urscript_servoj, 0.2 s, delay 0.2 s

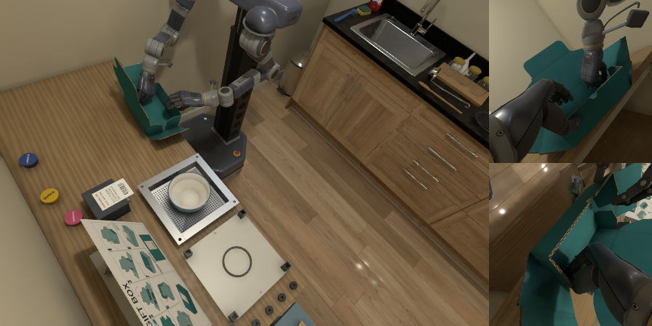R joints 46 21 -83 106 12 -75 -49, 449 -77 810, 47 -38 -79, 22 92 -31, 0, tips 13 34 124, 19 49 125, 5 50 123, -12 48 120, -28 90 109. L joints 10 -36 -2 120 75 -39 -83, 367 90 856, 54 -33 -77, -66 41 -63, 41, tips 16 -23 124, 20 -77 125, 4 -81 125, -13 -84 122, -27 -85 109. Torso joints 569. Base. Camera 866 847 1814, -49 -30 -82, -74 64 21
servoj([0.7998, 0.3690, -1.4400, 1.8564, 0.2077, -1.3032, -0.8615]) # right
rq_move(255) # right
set_thumb([0.013, 0.034, 0.124]) # right
set_index([0.019, 0.049, 0.125]) # right
set_middle([0.005, 0.050, 0.123]) # right
set_ring([-0.012, 0.048, 0.120]) # right
set_little([-0.028, 0.090, 0.109]) # right
servoj([0.1664, -0.6279, -0.0432, 2.0880, 1.3052, -0.6859, -1.4568]) # left
rq_move(146) # left
set_thumb([0.016, -0.023, 0.124]) # left
set_index([0.020, -0.077, 0.125]) # left
set_middle([0.004, -0.081, 0.125]) # left
set_ring([-0.013, -0.084, 0.122]) # left
set_little([-0.027, -0.085, 0.109]) # left
set_torso([0.569])
set_base([0.000, 0.000, 0.0000])

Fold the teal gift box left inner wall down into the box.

servoj([0.7977, 0.3701, -1.4400, 1.8544, 0.2064, -1.3037, -0.8611]) # right
set_thumb([0.016, 0.051, 0.118]) # right
set_index([0.020, 0.036, 0.119]) # right
set_ring([-0.012, 0.047, 0.120]) # right
servoj([0.1538, -0.5793, -0.0161, 2.0450, 1.3667, -0.7306, -1.4935]) # left
rq_move(112) # left
set_thumb([0.015, -0.012, 0.124]) # left
set_index([0.021, -0.081, 0.125]) # left
set_ring([-0.013, -0.081, 0.122]) # left
set_little([-0.027, -0.084, 0.109]) # left
set_base([0.000, 0.000, 0.0001])
